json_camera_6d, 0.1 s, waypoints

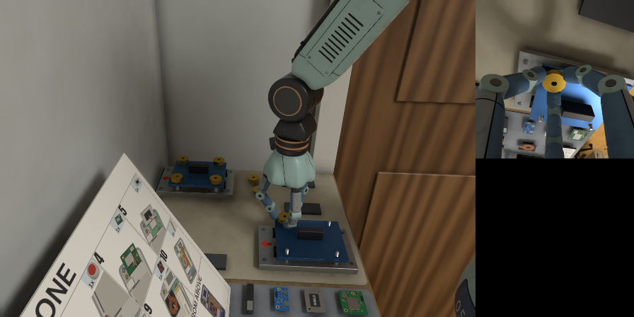R 94 112 739, -1 87 50, 96 15 -25, 23, tips 0 -20 147, 16 10 146, -18 9 147. Base. Camera 519, 2 -86 -50
{"arm": {"position": [0.094, 0.112, 0.739], "rotation": [0.293, -0.474, 0.830, 0.956, 0.155, -0.249], "gripper": 0.023, "thumb": [0.000, -0.020, 0.147], "index": [0.016, 0.010, 0.146], "middle": [-0.018, 0.009, 0.147]}, "base": [0.000, 0.000, 0.000]}

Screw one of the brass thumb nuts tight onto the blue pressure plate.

{"arm": {"position": [0.094, 0.111, 0.738], "rotation": [-0.154, -0.498, 0.853, 0.988, -0.069, 0.138], "gripper": 0.031, "thumb": [0.000, -0.024, 0.146], "index": [0.021, 0.012, 0.146], "middle": [-0.022, 0.011, 0.146]}, "base": [0.000, 0.000, 0.000]}
